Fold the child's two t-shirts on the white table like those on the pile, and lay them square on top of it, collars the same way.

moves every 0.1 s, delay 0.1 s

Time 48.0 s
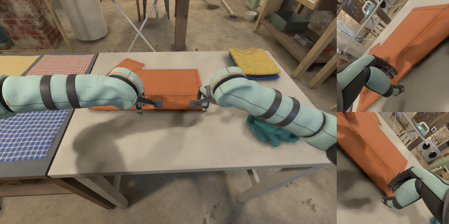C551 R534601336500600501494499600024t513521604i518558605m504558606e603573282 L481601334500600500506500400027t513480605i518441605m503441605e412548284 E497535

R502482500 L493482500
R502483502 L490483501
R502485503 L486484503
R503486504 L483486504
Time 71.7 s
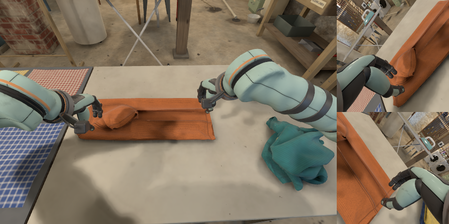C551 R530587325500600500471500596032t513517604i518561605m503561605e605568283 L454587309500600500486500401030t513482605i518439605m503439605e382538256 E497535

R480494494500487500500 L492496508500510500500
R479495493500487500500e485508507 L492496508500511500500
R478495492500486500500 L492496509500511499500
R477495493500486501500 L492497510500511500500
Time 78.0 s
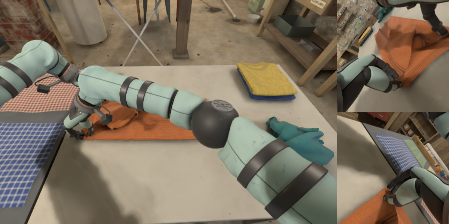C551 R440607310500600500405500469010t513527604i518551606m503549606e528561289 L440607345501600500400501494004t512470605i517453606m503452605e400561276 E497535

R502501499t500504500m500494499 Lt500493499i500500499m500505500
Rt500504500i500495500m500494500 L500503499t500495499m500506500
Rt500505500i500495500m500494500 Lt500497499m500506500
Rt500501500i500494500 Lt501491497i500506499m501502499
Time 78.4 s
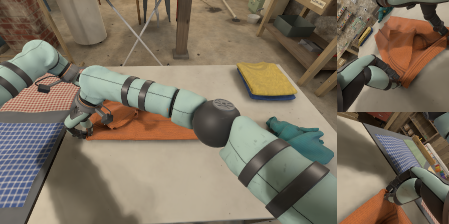C551 R441607310500600500405500469003t513529605i518545606m503543606e528561289 L441607345501600500400501494002t512469606i517454605m503456606e400561276 E497535

Ri500493499m501495499 Lt502485495i500509498m501502497
Rt500506499i499496499m501496498 Lt502481493i499512496m501503497
Rt501512497i499494498m501494497
Rt501517494i498491496m501493496
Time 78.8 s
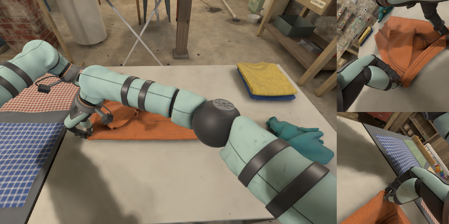C551 R441607310500600500405500469001t513529605i518543606m503541607e528561289 L441607345501600500400501494000t512468605i517456606m504456605e400561276 E497535

Rt502518494i498490496m501492496 Li500510496
hold
hold
hold
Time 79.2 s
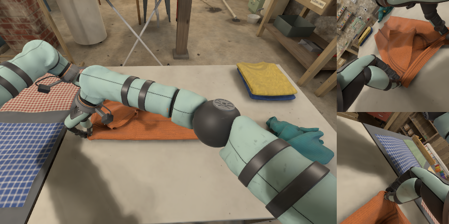C551 R441607310500600500405500469000t513530605i516542605m505541607e528561289 L441607345501600500400501494000t513468605i518456606m504456605e400561276 E497535

R502495499500501501500 L501496499500500501500
R503489499499501502500 L502490499500500502500
R505484499499502503500 L504484499500500503500
R507481498499502504500 L506480499500500503500
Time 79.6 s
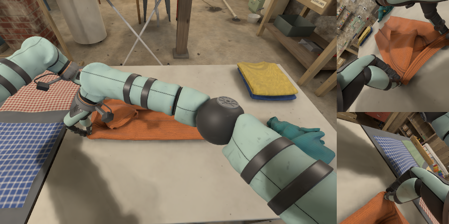C551 R442603309498600499404498471000t513530605i516542605m505541607e532560290 L442604344498600500400498494000t513467605i518456606m504456605e401558275 E497535

R508480497499502503500 L507480498500500502500
R509481498499502502500 L508480498500499502500
R510482498499502502500 L509481499500499503500
R511482499500502502500 L510482500500499503500
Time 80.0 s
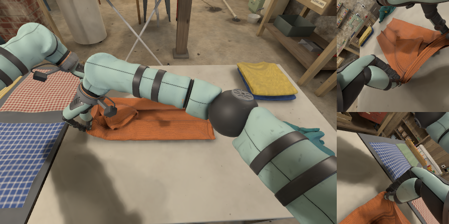C551 R445595309494600498404493474000t513530605i516542605m505541607e538558294 L444596344494600500400494493000t513467605i518456606m504456605e401554276 E497535

R513483499500502502500 L512483499500499502500e507488506
R513484499499502502500 L513485498500499502500
R513486499499501502500 L512486499500499502500
R511489499499501502500 L511488499500499502500
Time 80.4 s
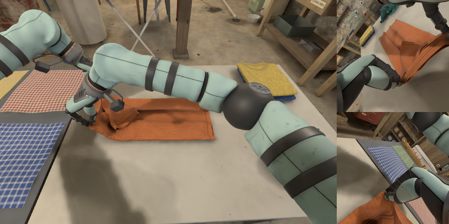C551 R450589309491600498403490477000t513530605i516542605m505541607e545556296 L449590345491600499401491492000t513467605i518456606m504456605e403549278 E497535

R507493499 L507493499
hold
hold
hold
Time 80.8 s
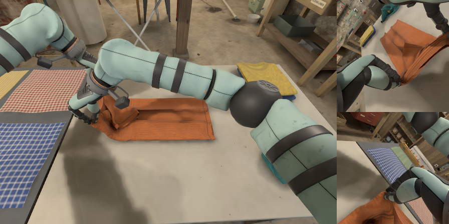C551 R451588309490599497403489477000t513530605i516542605m505541607e547556296 L450588345490599499401490491000t513467605i518456606m504456605e403548279 E497535

hold
hold
L502498498
hold
hold
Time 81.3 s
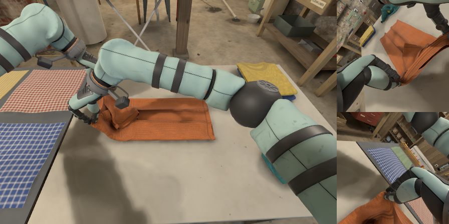C551 R451588309490599497403489477000t513530605i516542605m505541607e547556296 L451588344490600499401490491000t513467605i518456606m504456605e403548279 E497535

hold
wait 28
R507492499500501501500 L507492499500499501500
R512485499500502502500 L512485499500499502500
R516482499500502503500 L515482499500499502500
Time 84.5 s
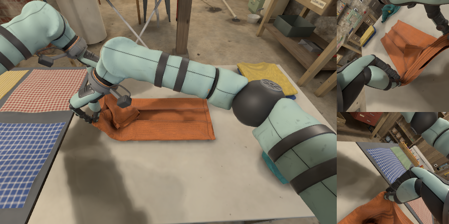C551 R454585309488599497403488479000t513530605i516542605m505541607e550555297 L453585344489599499401489490000t513467605i518456606m504456605e405547279 E497535

R517482499499502503500 L516481499500498502500
R518483499499502503500 L517482500500498502500
R519483499499502503500 L519483500500498502500
R521484500499502504500 L520484499500498503500
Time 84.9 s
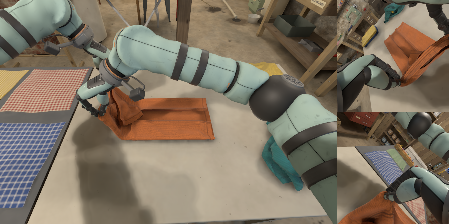C551 R461578309483599497403483482000t513530605i516542605m505541607e559553298 L460578345486599498402486488000t513467605i518456606m504456605e409542282 E497535

R522485500499502504500 L522485499500498503500
R524486499499502504500 L524486499500498503500
R526488499500503503500i501489496e527499499 L525488499499497503500
R527489500500503503500e528499497 L526489499499497503500
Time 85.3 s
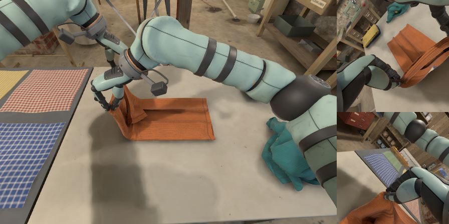C551 R471572310477597497404477486000t513530605i517542605m505541607e571553298 L470573345481598496403481484000t513467605i518456606m504456605e416538285 E497535

R528490500499502504500e528502495 L528489499500497503500
R529491499499502504500t501518494 L529490499500497503500
R529492499499502504500 L529492499500497503500
R528495499499502503500 L528494499500497502500
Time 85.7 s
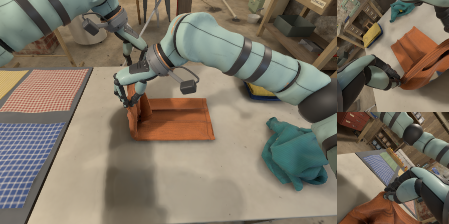C551 R483569310471596497405471490000t514530605i520541605m505540606e584554295 L482569345476597495405476480000t512467605i518456606m504456605e426534288 E497535

R527498500500502503500 L527497499500497501500
R526500500500502503500 L526500499500497501500
R525501499499502502500 L525501499
R524502498499502502500 L524503499501498500500
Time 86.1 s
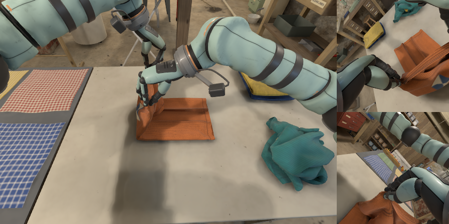C551 R495569311467594498406467494000t514530605i520541605m505540607e596557291 L494569346475597493406474476000t512467605i518456606m504456605e436533290 E497535

R523504499500502502500 L523504499
R522506499500502502500 L521505499500498500500
R521507499500502501500 L520506499500497500500
R519507499500502501500 L519506499
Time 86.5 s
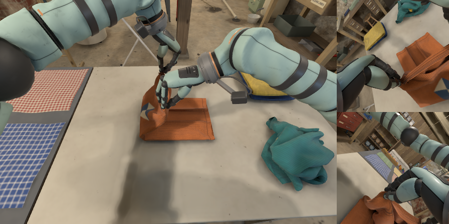C551 R505572311464593499407464497000t514530605i520541605m505540607e605560285 L503572346475596492407474473000t512467605i518456606m504456605e444534291 E497535

R516506499500502501500 L516506499501499499500
R509503499 L509504499
hold
hold
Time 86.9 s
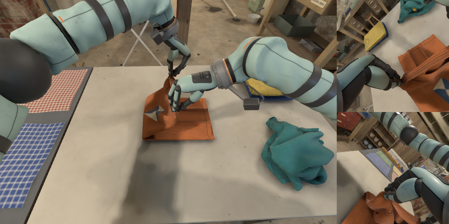C551 R509574311463593499407463498000t514530605i520541605m505540607e609562281 L508574346475597493408474472000t512467605i518456606m504456605e448535291 E497535

hold
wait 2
R499499499 L498498498
R498499499 L497498498
hold
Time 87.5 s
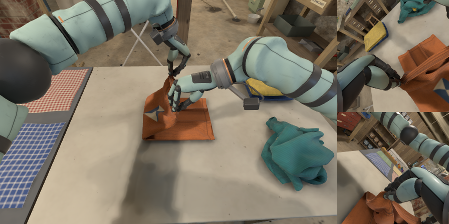C551 R509574311463593499407463498000t514530605i520541605m505540607e609562282 L508574346476597493408475472000t512467605i518456606m504456605e447535291 E497535

hold
R499498498 L499498498
hold
R502501499500500501500 L502500498500499500500
R507504499 L507504499e512500500
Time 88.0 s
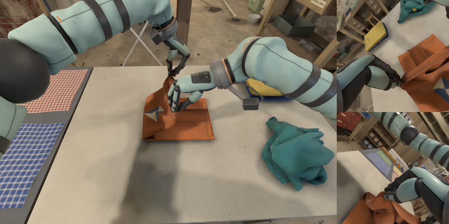C551 R509574311463593499407463498000t514530605i520541605m505540607e609562281 L508574346476597493408475471000t512467605i518456606m504456605e448535291 E497535

R512507498500500501500 L512507499500499500500
R515508498500500501500 L514508499500499500500
R515510499500501501500 L514510499500498500500
R515511499500501502500 L514511499
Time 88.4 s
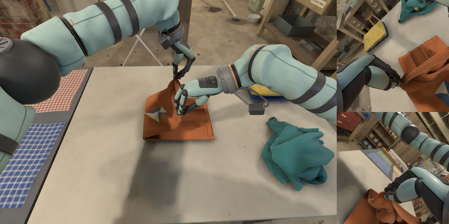C551 R515578311461592499408461499000t514530605i520541605m505540607e614565276 L513578346475597492408474470000t512467605i518456606m504456605e454536291 E497535

R515512498 L514512499500498500500
R515513498500500501500 L514513499
R515514499500501501500 L514514499501499500500
R514515499500501501500 L514514499501499500500
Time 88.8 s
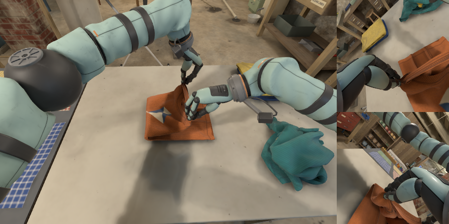C551 R522584311459591499409459500000t514530605i520541605m505540607e618569270 L520584347476597491409474468000t512467605i518456606m504456605e462540290 E497535

R513515498 L513514499501499500500
R512514498 L511514499501499499500
R511515499 L509514499
R510514499 L509514499500499500500
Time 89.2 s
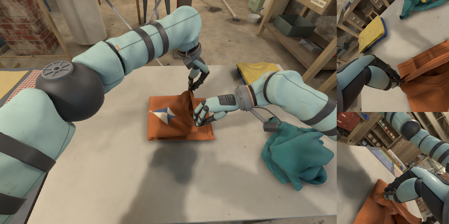C551 R528592310458591500409458500000t514530605i520541605m505540607e621573265 L526592347476597491409474466000t512467605i518456606m504456605e469544288 E497535

R509513499 L508513498500499500500
R508512499 L506513497
R505509499 L503510496
hold
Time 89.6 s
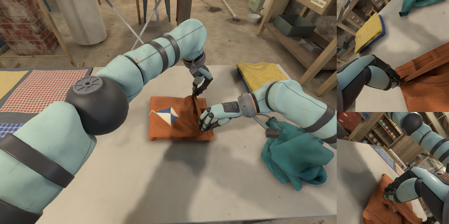C551 R532598311458591500409458500000t514530605i520541605m505540607e622575262 L530598348476597491410474466000t512467605i518456606m504456605e479547285 E497535

hold
hold
hold
hold
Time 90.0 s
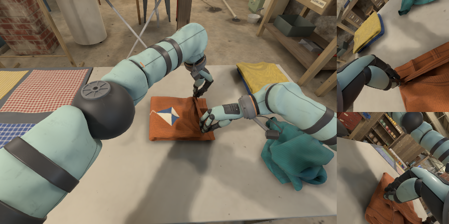C551 R532598311458591500409458500000t514530605i520541605m505540607e622575262 L530599348476597491410474465000t512467605i518456606m504456605e479547285 E497535

L498497496
hold
hold
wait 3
R501502498500500499500 L499500497501499499500
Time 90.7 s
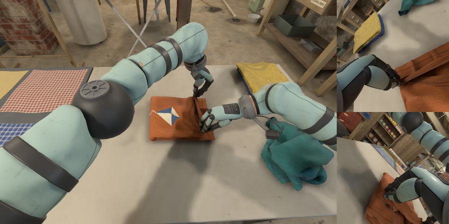C551 R532598311458591500409458500000t514530605i520541605m505540607e622575262 L530599348476597491410474465000t512467605i518456606m504456605e479547285 E497535

R502504499500500497500 L500503498501499497500
R501505499500500496500 L500505498501500496500
R501505499500500496500 L501505497501501496500
R502505499501500496500 L500505496502500496500
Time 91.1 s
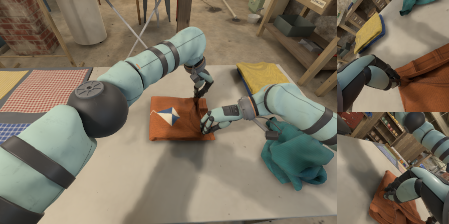C551 R533601311462593499407462500000t514530605i520541605m505540607e622575262 L532601348481598492409479465000t512467605i518456606m504456605e475549286 E497535

R502504499500500496500 L500504496502500496500
R500502499
R500500499500500499500
L499498498
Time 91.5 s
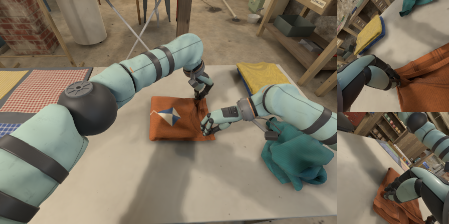C551 R534603311466594499406466500000t514530605i520541605m505540607e622574262 L532603348484598494408483465000t512467605i518456606m504456605e471551288 E497535

hold
hold
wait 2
L498499497
L498499498
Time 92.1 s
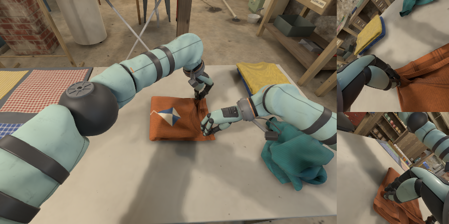C551 R534603311466594500406466500000t514530605i520541605m505540607e622574262 L532603348484599494408483465000t512467605i518456606m504456605e471551288 E497535

hold
hold
hold
R500498499500500497500t500516495i497493497m499495497 L499498497501500498500t502486495i499508497m500503499
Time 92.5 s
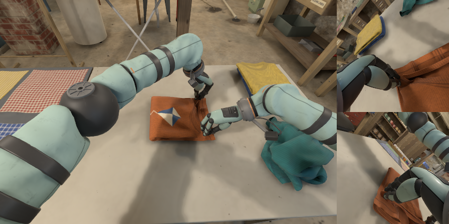C551 R534603311466594500406466500000t514530605i520541605m505540607e622574262 L532603348484599494408483465000t512467605i518456606m504456605e471551288 E497535

R501498499500500495500t500506497i498501499m498503498 L500498497502500496500t501496498i500500499m500496500
R501498499500500494500t499495499i500512500m499512499 L499498497502500496500t500508499i500490499m499489500
R501499499500500494500t500491499i500516500m499516499 L500499497501500496500t500512500i500487500m500488500
R501498499501500494500t500490500i499518500m500516500 L500498498501500495500t500514500i500488500m500490500
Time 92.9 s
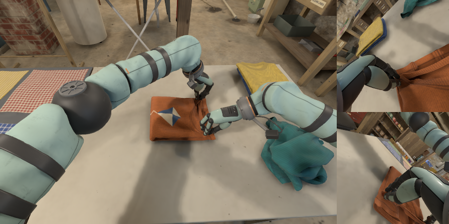C551 R535603311473596499404473500005t513529605i518546606m504547605e622571264 L533603348489599496407488464007t513469604i518451605m504449605e466552289 E497535

R501498499500500494500t500494500i499509499m500509500 L501498498502500495500t500508500i500494500m500495500
R501498499500500494500m500503500 L501498498502500496500t500503500
R501498499500500495500i500499500 L500498498501500496500
R500498499500500497500 L499498498501500497500
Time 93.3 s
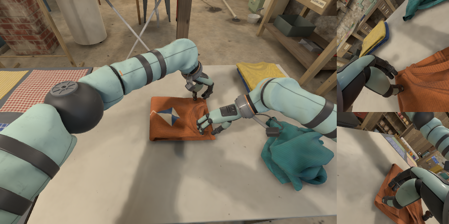C551 R536603311481598500402481500025t513521604i518558605m503558605e622568266 L534603348495600498407495464025t513479604i518442605m504442605e462553290 E497535

hold
hold
hold
hold
hold
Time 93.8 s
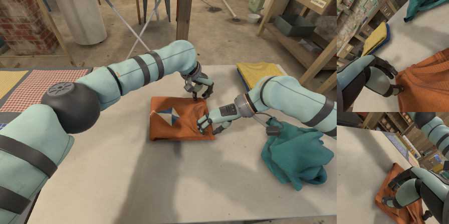C551 R536603311483598500402483500025t513521604i518558606m503558605e622568266 L534603348497600499407497464025t513480605i518442605m503442605e461553290 E497535

R504498499500500498500 L504498498501499498500
R510498499500500496500 L509498498502498495500
R512498499500500495500 L510498498502498494500
R512498499500500495500 L509498498503498493500
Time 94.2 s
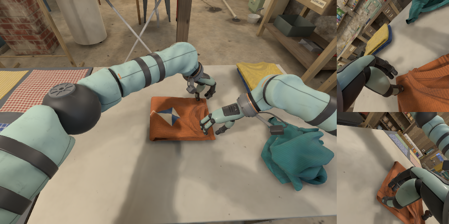C551 R540603311487599500401487500025t513521604i518558606m503558605e623565266 L538603348502600501408503462025t513480605i518442605m503442605e462554290 E497535

R511498499500502496500 L507498497503498494500
R509496499500505497500 L504496496502499496500
R507492499500507498500 L504492496501499497500e499496501
R507488499500508498500 L503489497501498497500
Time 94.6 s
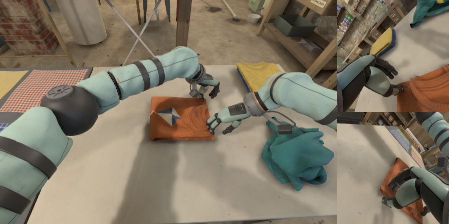C551 R545601311492600500401492506025t513521604i518558606m503558605e626561263 L541602347509599504409510460025t513480605i518442605m503442605e460554291 E497535

R506484498500508498500 L502485497
R504482498500507499500 L501483497501499498500
R502482498500506499500 L500483497501499498500
R501484498500506499500 L500485498
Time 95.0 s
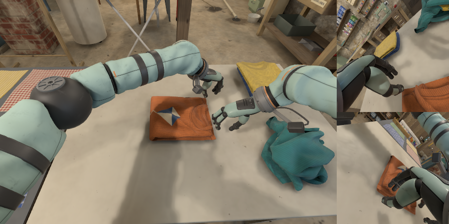C551 R547594311494600501402494517025t513521604i518558606m503558605e628555261 L542595347512599506410513458025t513480605i518442605m503442605e458550291 E497535

R500490498 L499490498500499499500
hold
R499498499
hold
R499498499500501500500t500497500i500503500m500503500 Lt500503500i500497500m500497500
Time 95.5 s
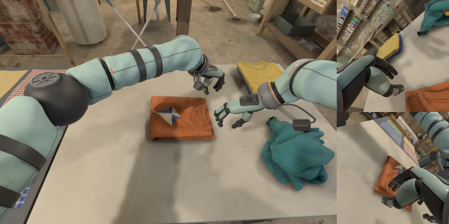C551 R548592310495600501402494520025t513521604i518558606m503558605e628553260 L542593347513599506411514458025t513480605i518442605m503442605e457549291 E497535

R499498499500504500500t500492500i500508500m500508500 L499498498500501500500t500508500i500492500m500492500
R499498499500508500500 L499498499500502501500t500507500m500493500
R499499499500510500500e501493498 L499498499500502501500
R499499499500511500500 L498498498500502501500
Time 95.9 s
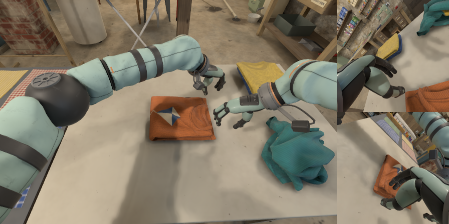C551 R547592310495600501404494529038t513514605i518565606m503565605e629551259 L542593347512599505410513459038t512486605i518435605m503435605e458549291 E497535

R498498498500511500500 L498499498500502501500
R497498498500512500500 L498499499500502501500
R497498499500513500500 L498498499500502502500
R497498499500513500500 L498498498499502502500
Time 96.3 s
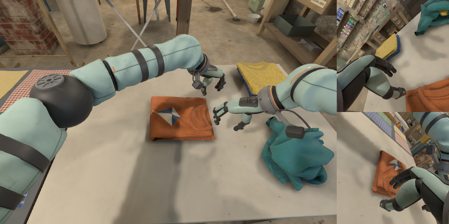C551 R547592310495600502411494545040t513513604i518566606m503566605e630549258 L542594347510599504408511462040t512487604i518434605m503434605e460550291 E497535

R497499498500513500500 L498498498499502501500
R497499498500513500500 L498498498500502501500
R496498499501514499500 L497499499500502502500
R496498499501515499500 L497499499500502501500
